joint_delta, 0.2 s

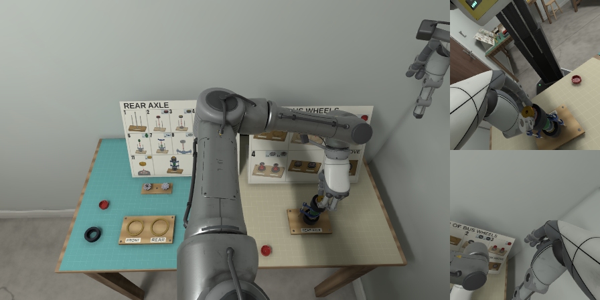R joints 106 35 -57 84 -108 100 -113, 606 46 554, 0 0 -100, 100 0 0, 104, tips 9 -10 133, 25 112 135, 7 113 135, -11 113 131. L joints 77 45 -81 98 123 -78 -95, 533 108 174, 0 -1 -100, 91 42 0, 17, tips 16 -34 134, 26 -68 135, 6 -67 135, -11 -47 60. Torso joints 831. Base. Camera 80 224 908, 55 25 -80, 40 -92 -1

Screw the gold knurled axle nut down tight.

R495501499506498498504500 L524427478461463361303485t499486495i498511497m500508497r500500500 T504 B500500500
